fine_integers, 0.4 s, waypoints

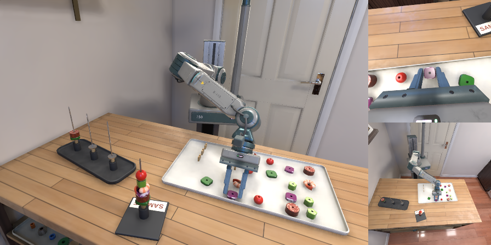R 767 35 21, 54 -18 -82, -32 -95 0, 33. Camera 1259 -88 471, -90 -5 -42, -7 100 3
76685,3471,2114,28668,-4641,9034,3250

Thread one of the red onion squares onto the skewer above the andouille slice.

76594,3293,3606,28671,-4632,9038,3086
